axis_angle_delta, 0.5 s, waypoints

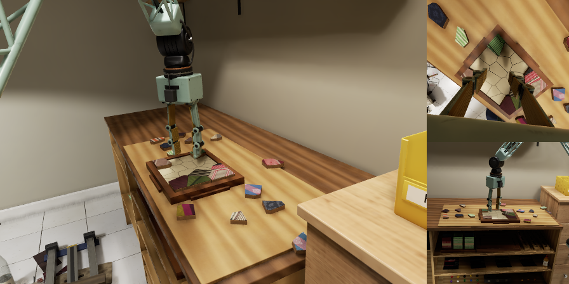R 513 597 888, 0 0 -100, 59 -81 0, 68. Base. Camera 230 -286 1230, 37 87 -33, 91 -42 -7

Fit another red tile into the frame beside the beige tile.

position: 0.1 0.0 -0.1; rotation: -0.94 0.33 -0.01 0.2
base: 0.0 14.0 -0.2
